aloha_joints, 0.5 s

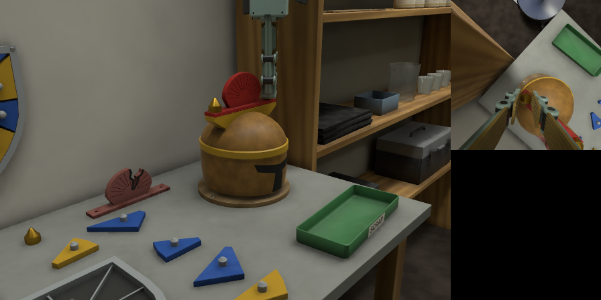R joints -34 44 99 -1 37 -1, 700 445 236, 1 0 -100, -58 82 -1, 27. Torso joints 212. Camera 48 1241 420, 68 -67 -32, -71 -71 -3
[-0.589, 0.761, 1.725, -0.010, 0.653, -0.016, 0.15, 0.212]

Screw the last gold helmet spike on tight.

[-0.587, 0.760, 1.730, -0.001, 0.647, -0.067, 0.24, 0.212]
